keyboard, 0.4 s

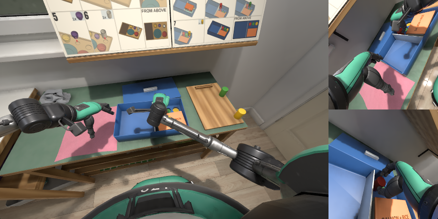R -25 498 384, 3 96 29, 7 -30 95, 38, tips 14 22 124, 23 71 125, 7 78 125, -10 43 56, -22 42 51. L -248 424 238, 0 100 0, -37 0 -93, 96, tips 15 12 123, 21 -106 124, 4 -106 125, -13 -107 122, -28 -104 102. Base. Head -8 49. Camera 567, 1 81 59, 100 -1 0

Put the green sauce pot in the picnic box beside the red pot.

R> d64 r37 w19 k1 z15 thumb 1 -8 0 index 0 10 0 middle -1 1 0 ring 0 -2 5 little 0 -4 5
